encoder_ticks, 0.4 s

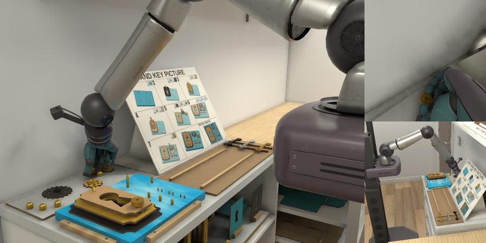R joints 8 69 20 78 85 -40 -39, 694 -22 7, 21 12 -97, 50 -87 0, 8, tips 17 30 106, 18 63 108, 6 43 68, -10 40 60, -21 40 54. Torso joints 791. Base. Camera 7 582 346, 53 -82 -22, -84 -55 0
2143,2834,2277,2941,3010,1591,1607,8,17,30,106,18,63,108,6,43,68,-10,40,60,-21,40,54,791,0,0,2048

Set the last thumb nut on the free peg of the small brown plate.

2144,2733,2303,3035,3043,1561,1605,0,17,34,104,19,55,104,6,44,64,-10,41,57,-21,41,52,791,0,0,2048
